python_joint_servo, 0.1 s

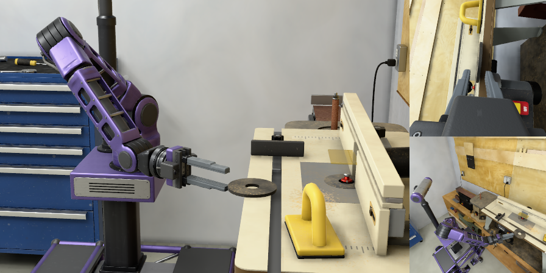R joints 122 47 55 121 126 45 -93, 316 -534 1027, 85 -53 0, -1 -1 -100, 26. Torso joints 50. Camera 423 -1796 1470, -11 96 -27, 99 11 0
arm.servo_j([2.132, 0.815, 0.963, 2.105, 2.201, 0.782, -1.629])
arm.gripper.move(0.026)
torso.move(0.050)

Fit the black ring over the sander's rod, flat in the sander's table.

arm.servo_j([2.119, 0.819, 0.958, 2.091, 2.202, 0.776, -1.630])
